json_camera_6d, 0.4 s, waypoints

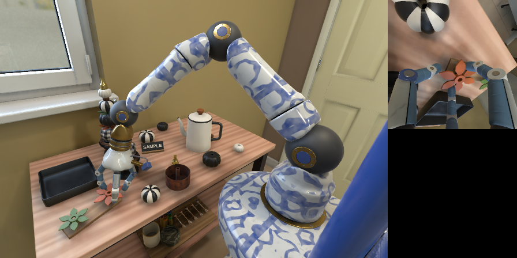R -247 192 596, -22 93 28, -65 7 -75, 56, tips 0 -32 146, 33 17 147, -33 17 147. Base. Camera 1258, 4 -88 -47
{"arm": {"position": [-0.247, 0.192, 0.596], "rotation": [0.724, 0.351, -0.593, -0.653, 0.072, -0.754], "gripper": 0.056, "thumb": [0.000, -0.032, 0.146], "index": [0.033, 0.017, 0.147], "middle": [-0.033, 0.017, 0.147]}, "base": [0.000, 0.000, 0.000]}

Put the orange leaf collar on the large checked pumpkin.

{"arm": {"position": [-0.262, 0.140, 0.567], "rotation": [0.632, 0.417, -0.653, -0.725, 0.021, -0.689], "gripper": 0.042, "thumb": [0.000, -0.035, 0.147], "index": [0.030, 0.017, 0.146], "middle": [-0.030, 0.017, 0.146]}, "base": [0.000, 0.000, 0.000]}
